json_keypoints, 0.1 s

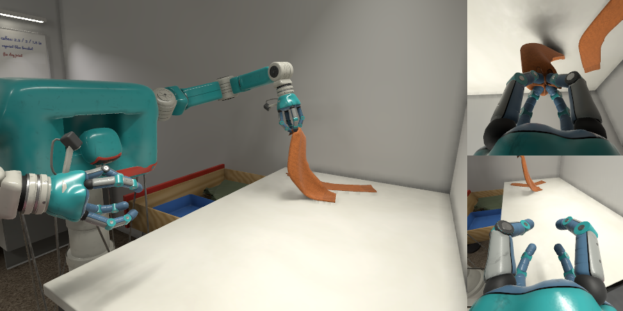R 453 -145 989, 25 94 -25, 64 -35 -68, 50, tips 0 -32 123, 31 0 123, 0 31 123, -31 0 124. L 455 540 1050, 30 0 -95, -66 72 -21, 8, tips 0 11 121, 10 0 121, 0 -10 121, -9 0 120. Base. Camera 899 -435 1177, -58 79 -21, 81 59 2
{"right": {"points": [422.9, -257.1, 1018.3, 430.8, -132.5, 1012.5, 475.5, -157.0, 964.8], "thumb": [0.0, -31.7, 123.2], "index": [30.9, 0.0, 123.4], "middle": [0.0, 31.5, 123.3], "ring": [-31.2, 0.0, 123.5]}, "left": {"points": [418.6, 539.7, 1164.7, 445.9, 550.0, 1047.5, 464.2, 530.1, 1053.2], "thumb": [0.0, 11.1, 120.8], "index": [9.8, 0.0, 120.5], "middle": [0.0, -10.0, 120.6], "ring": [-9.3, 0.0, 120.1]}, "base": [0.0, 0.0, 0.000]}

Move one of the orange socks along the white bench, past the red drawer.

{"right": {"points": [423.0, -257.1, 1018.2, 430.9, -132.5, 1012.5, 475.4, -157.1, 964.8], "thumb": [0.0, -31.8, 123.2], "index": [31.3, 0.0, 123.4], "middle": [0.0, 31.2, 123.1], "ring": [-31.3, 0.0, 123.5]}, "left": {"points": [416.1, 521.8, 1181.9, 449.1, 529.6, 1066.3, 463.2, 516.4, 1071.2], "thumb": [0.0, 0.5, 114.6], "index": [-7.1, 0.0, 110.3], "middle": [0.0, 6.9, 110.4], "ring": [6.1, 0.0, 110.6]}, "base": [0.2, 0.0, 0.000]}
